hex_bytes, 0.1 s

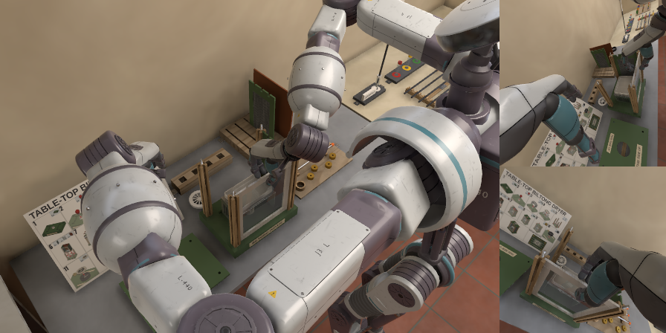R 41 969 811, -2 100 2, -67 -3 74, 21, tips 21 37 153, 30 78 154, 6 79 155. L -240 815 654, 0 100 0, -6 0 -100, 119, tips 22 14 152, 30 -130 154, 6 -130 154. Base. Camera 1241, 0 75 66, 100 0 0

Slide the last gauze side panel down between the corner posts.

7FE80E72F800800800D33800800800800800800800800800800800800800800800000800800800800800800800800800800800800
